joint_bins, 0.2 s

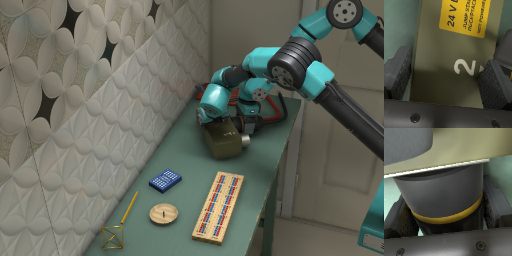R joints -18 53 97 -27 34 -5, 666 -50 33, 6 9 -99, 72 -70 -2, 69. L joints -12 52 83 19 25 132, 744 43 88, 31 -52 -80, -68 -71 19, 81. Camera 3 1368 1106, 44 -70 -57, -85 -52 -2

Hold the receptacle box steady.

128 128 128 128 128 128 162 128 128 128 128 128 128 216
